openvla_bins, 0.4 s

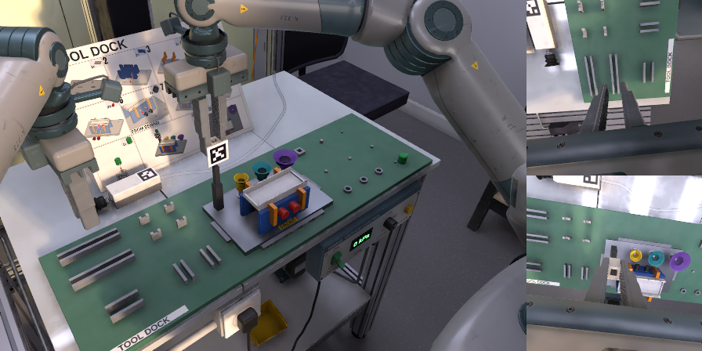R -91 -56 748, -1 76 65, 79 -39 47, 19. L -278 61 646, -2 76 65, 66 50 -56, 22. Base. Camera 1485, 2 -76 -65

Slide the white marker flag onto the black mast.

128 134 133 128 128 128 0 128 128 128 128 128 128 43 128 128 128
